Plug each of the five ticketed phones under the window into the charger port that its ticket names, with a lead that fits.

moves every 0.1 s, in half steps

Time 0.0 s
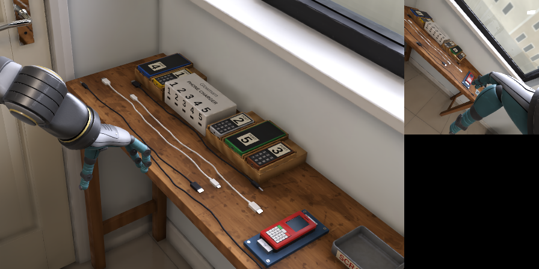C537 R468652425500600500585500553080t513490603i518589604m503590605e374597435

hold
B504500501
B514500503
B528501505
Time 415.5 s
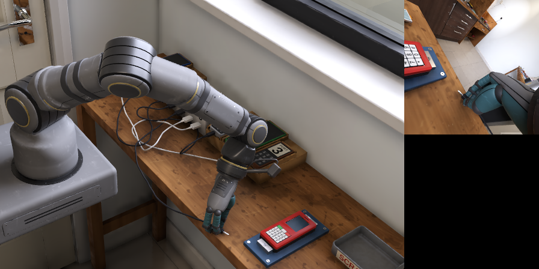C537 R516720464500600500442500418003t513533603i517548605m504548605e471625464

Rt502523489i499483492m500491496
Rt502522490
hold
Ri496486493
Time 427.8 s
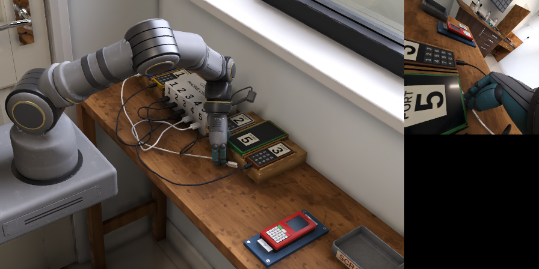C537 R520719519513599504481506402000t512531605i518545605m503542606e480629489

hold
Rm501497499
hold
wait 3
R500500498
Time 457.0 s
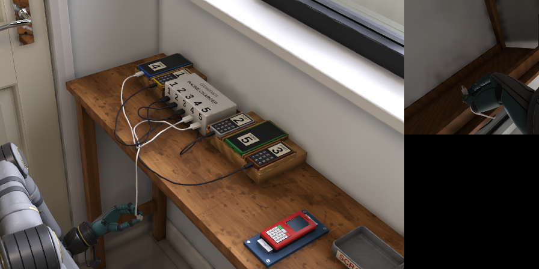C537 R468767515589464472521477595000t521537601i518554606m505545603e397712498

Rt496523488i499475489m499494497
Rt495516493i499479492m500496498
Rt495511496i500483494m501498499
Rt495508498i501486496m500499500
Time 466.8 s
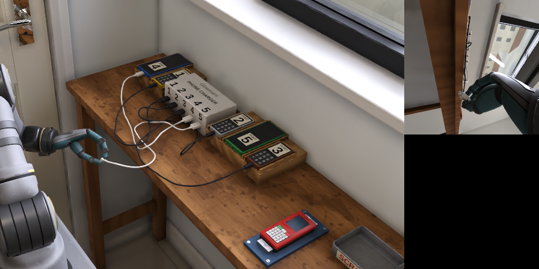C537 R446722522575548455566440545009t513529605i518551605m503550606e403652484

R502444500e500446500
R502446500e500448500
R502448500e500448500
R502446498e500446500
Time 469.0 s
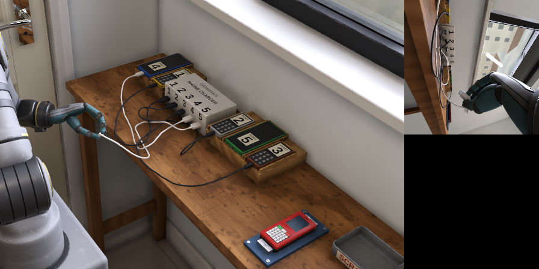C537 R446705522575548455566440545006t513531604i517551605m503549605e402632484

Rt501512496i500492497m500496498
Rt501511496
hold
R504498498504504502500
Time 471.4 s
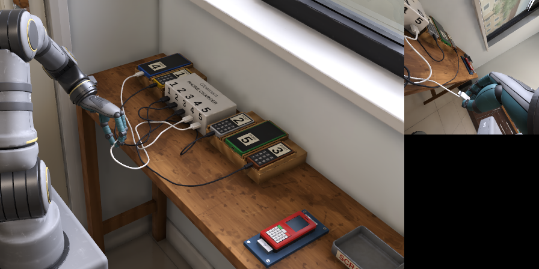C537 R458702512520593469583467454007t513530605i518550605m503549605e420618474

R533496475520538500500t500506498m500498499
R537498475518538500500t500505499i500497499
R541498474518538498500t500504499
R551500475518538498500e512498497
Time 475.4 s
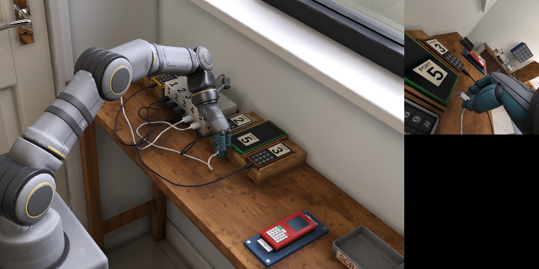C537 R518712518505599489537488408008t513529605i518551606m504549606e458644487

R500498498500542502500
R502498496500536500500
R502498496500524500500m500498499
R500500498
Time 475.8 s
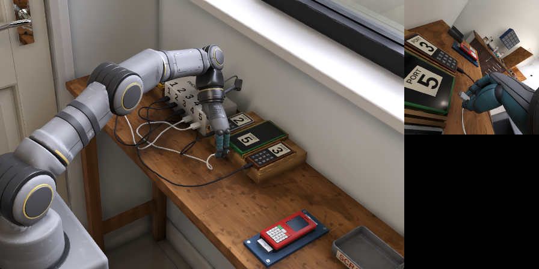C537 R518711518502599488517488402008t512529605i518551605m504550606e462652488

hold
R500500498500502500500
hold
hold
R504498500504488504500
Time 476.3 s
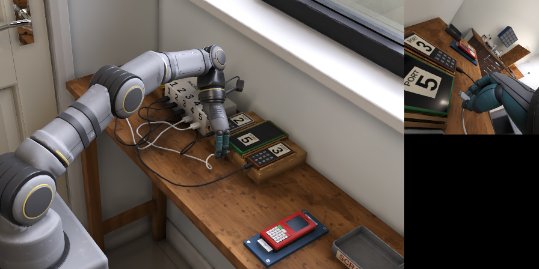C537 R518712518502599488515488402008t512529605i518551605m504549606e463653488

R506498503507476509500
R508498503511464513500
R510498503511460515500
R510498503511462513500
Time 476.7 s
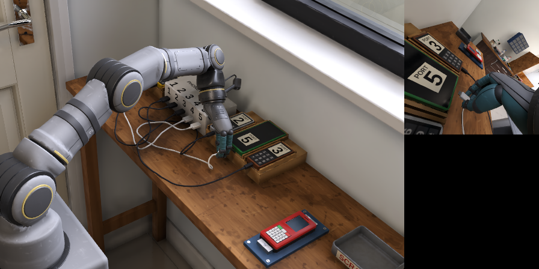C537 R519712518498600492531493405008t512529605i518551605m504549606e462648486

R508498503509468511500
R508500501505478507500
R508500503
R508500503
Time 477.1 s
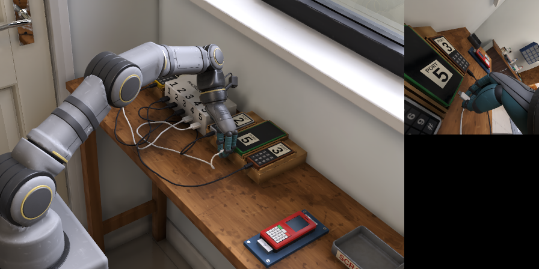C537 R520712519494600495545498411008t512529605i518551605m504549606e462644484

hold
R504498502
hold
hold
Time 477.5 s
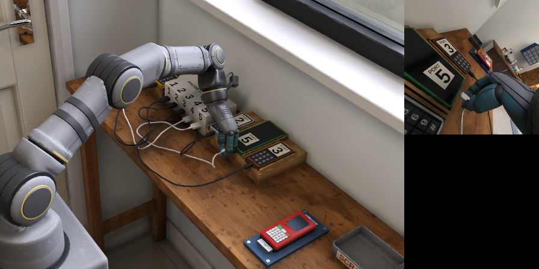C537 R520711519494600495545499411008t512529605i518551605m504549606e462645484

hold
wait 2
R502500498
hold
hold
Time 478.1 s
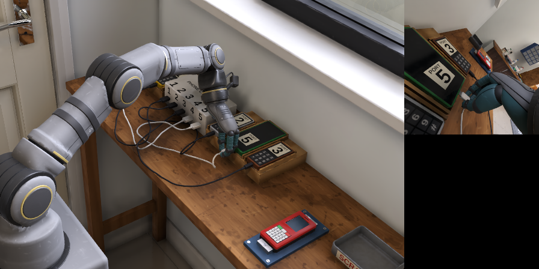C537 R521712519494600495545499411008t512529605i518551605m504549606e463645484

R502500498
R504500500
hold
R504498500
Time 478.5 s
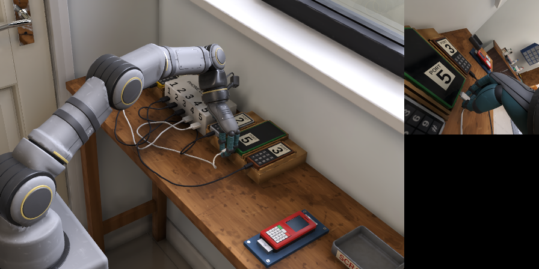C537 R521712520494600495545499411008t512529605i518551605m504549606e463645484

R504498500
hold
R504500500
hold
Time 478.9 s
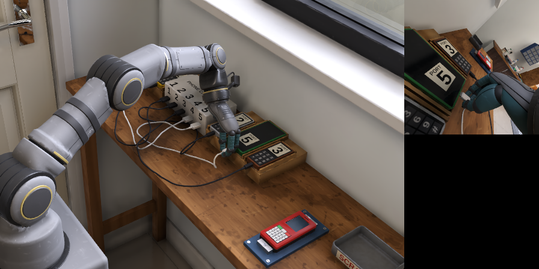C537 R521712520494600495545499411008t512529605i518551605m503550606e463646484

hold
hold
R502500502
R504500502
hold
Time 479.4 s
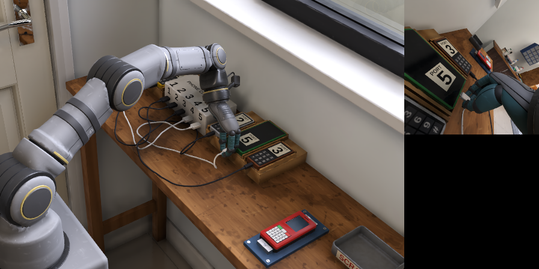C537 R521712520494600495545498411008t512529605i518551605m503550606e463646484

R506498503
R506498505
hold
hold
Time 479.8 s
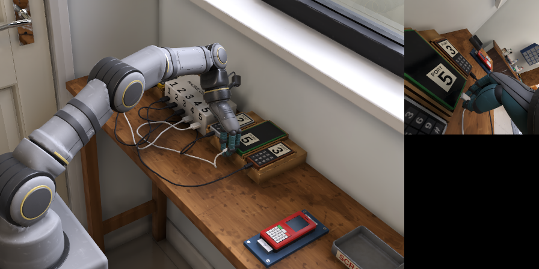C537 R522712520493600495545498411008t511530605i518551605m503550606e463647485

hold
hold
Rt504515495i499490497m500492497
R504500502500502498500t506532484i499478490m501486493
Rt510544467i498468481m501480488
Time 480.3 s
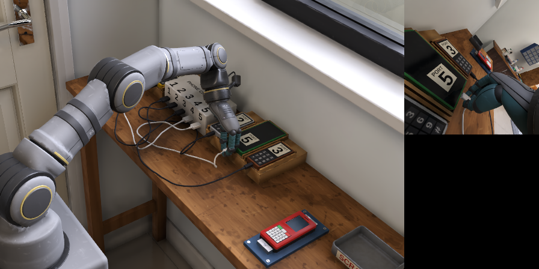C537 R522712520493600495545498411006t511531605i517550605m503550606e463648485

R504500504498502498500t510547462i499466478
R506500505498502496500
R505500507498504496500
R507498507m500479488
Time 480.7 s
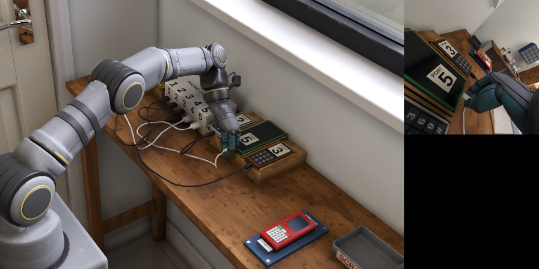C537 R522712520495600494544497410004t510533604i518549605m504550606e463649486

R507498507500504496500
hold
hold
hold
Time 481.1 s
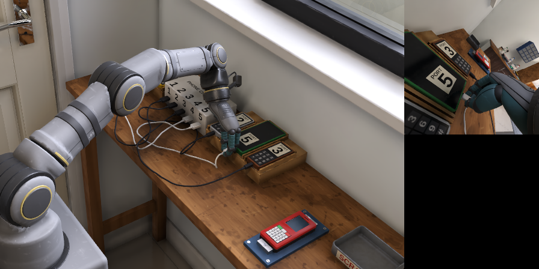C537 R522712521496600493541495409004t509534603i518549605m504551606e463650486

R504500504t512545464
R502500502500500500500t510536476i498474485m500484491
R500500500t505512495i499491496m500496497
R498500498t504492501i500504500m501504499
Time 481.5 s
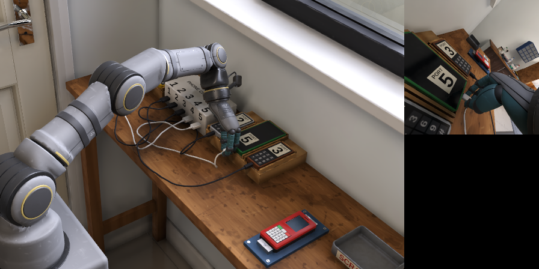C537 R522712521496600493541495409006t509532604i518550605m502551606e463650486

Rt504490501i500506500m502505499
Rt504489501i500506500m501505500
Rt502493500
R500498498t500498500i500501500m500501500
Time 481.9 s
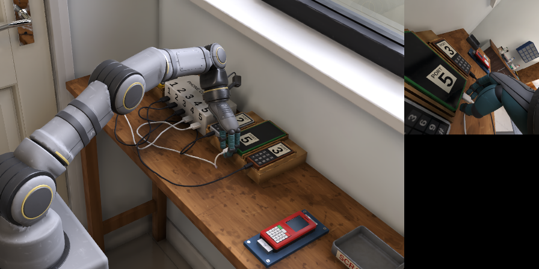C537 R522712521496600493541495409022t513522604i518556605m503556605e463649486

R498498496503496494500t499501500
R498498496503490488500m500499500
R498498496504488484500
R496500498504488484500
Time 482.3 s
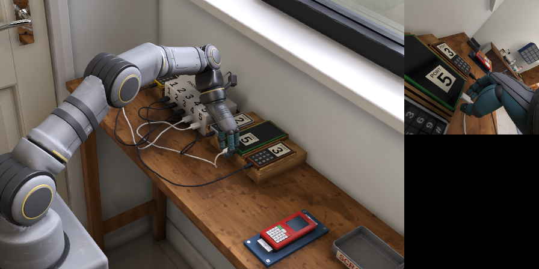C537 R522712520503600495545494411020t513523605i518556605m503556605e461645485

R498500498
hold
R500498498500498498500
hold
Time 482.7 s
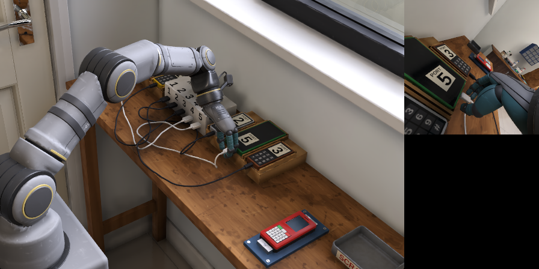C537 R521712520506600496547493412020t513523605i518556605m503555605e460642484

hold
hold
R502500500t500505500i500496500m500495500
hold
Rt500505500i500496500m500495500
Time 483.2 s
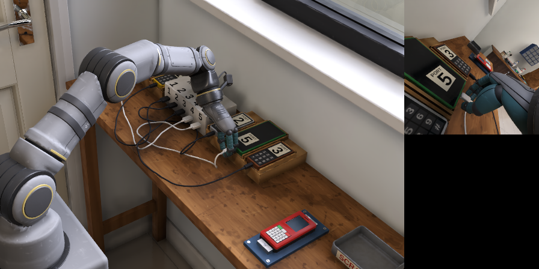C537 R521712520506600495547493412014t513526605i518553605m503552605e460642484

Rt500505500i500495500
Rt500505500m500500499
Rt500500499m500501500
Rt502520492i499488495m500492497
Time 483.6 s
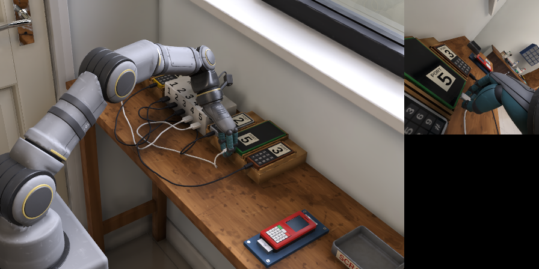C537 R522712520506600495547493412010t513529605i518550606m503552605e460642484

Rt505536479i498476487m501485493
R502500502502502500500t506536479i499476487
R504498504502506500500t506535479
R507498507502508500500t507538474i498473484m500485492
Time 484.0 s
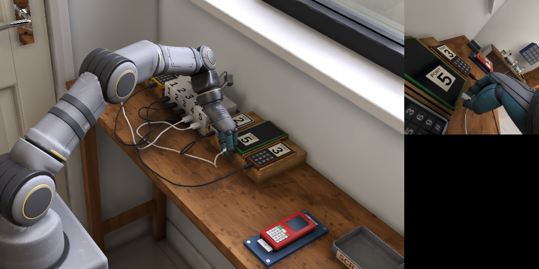C537 R522712520506600496546493411005t512532604i517549605m504550605e460642484

R509500507502508498500t508542469i499470481m500483491
R509500507502508498500t510544464i498467478m501481489
R509500509502508498500
R509498509502508498500m502480489
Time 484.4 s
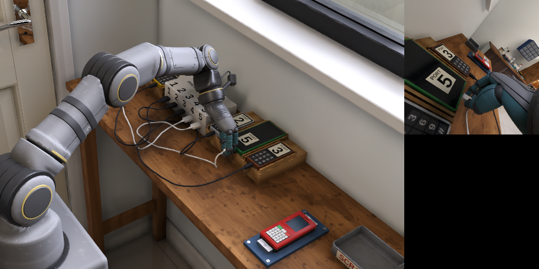C537 R522712521506600496541494409004t509533603i518549605m502550605e461645485

R509500509t512544465
hold
hold
hold
R509498509
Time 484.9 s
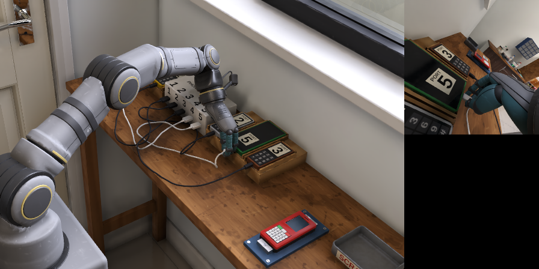C537 R522712521507600496539494408004t508534603i518549605m502551606e461646486

R509498509502500498500
R511498509
R511498511
R509498511502500500500
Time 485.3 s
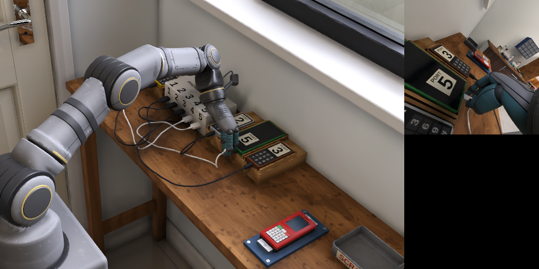C537 R523712521507600496539493408004t507534602i518549605m501552606e462647486

R509498509
hold
hold
R505500507t514542467
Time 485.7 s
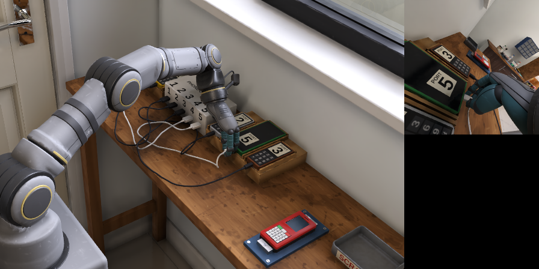C537 R523712521506600496538494408003t507535602i518549605m501552606e462648486

R504500502500500500500t511534478i498474486m503482491
R502500500t507510496i499492496m502494496
R500498498t506491502i499505500m501502499
R498498498t506489502i500507500m501503499
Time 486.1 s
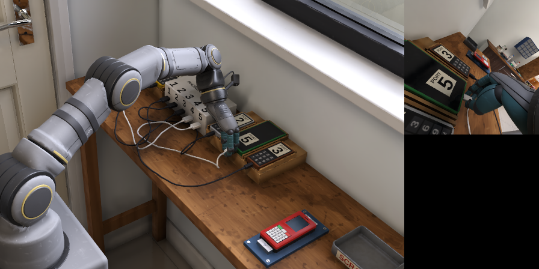C537 R523712521506600495538493408008t509532603i518551605m502553605e462647486

R498498498t506489502m501503500
R496498496502496502500t502493501m501502500
R493496493504490504500t500498500i500501500m501501500
R493494491503484506500
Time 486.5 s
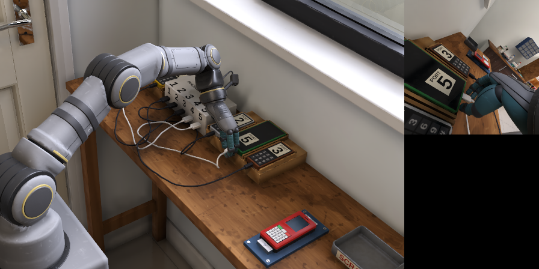C537 R522712521506600496540494408022t514522605i518556605m504556605e461645485

R491492491503482508500t499501500i500499500m500499500
R491494491503480508500
R491494491505482507500
R493494491503486506500
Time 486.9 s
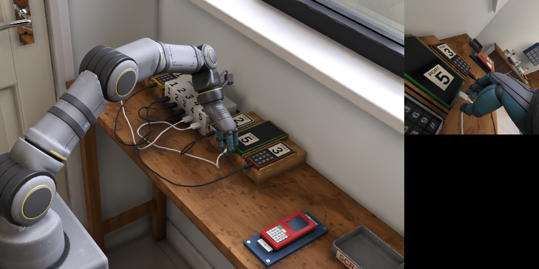C537 R521711520502600499550498413020t513523605i518555605m504556605e460639482

R495494493504490504500
hold
hold
R500500498500498500500
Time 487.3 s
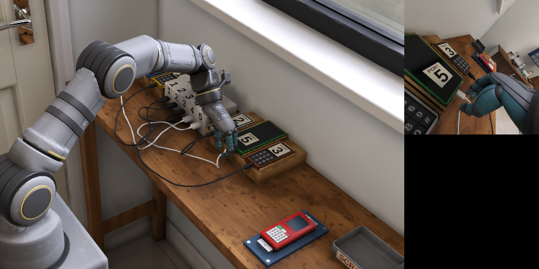C537 R520710519500600500553500415020t513523605i518555605m504556605e460637480

hold
hold
hold
R504500502498504498500
R506502505498510496500
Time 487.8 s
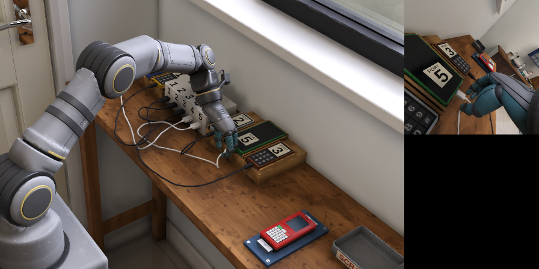C537 R520710519501600500553499415020t513523605i518555605m504556605e460637480

R509504509497516494500
R511508509495518493500t500504500i500498500m500497500
R511506509495518493500t500506500i500496500m500495500
R509506507497516494500t500506500i500496500m500495500
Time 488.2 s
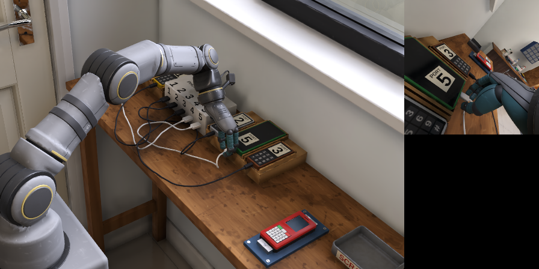C537 R522711521504600497544495411013t513527605i518553605m504552605e461642484

Rt500506500i500495500m500495500
Rt500505500i500495500m500499500
R502500500t500502500i500499500m500499500
R502500500500502498500t502521491i499488495m500492496
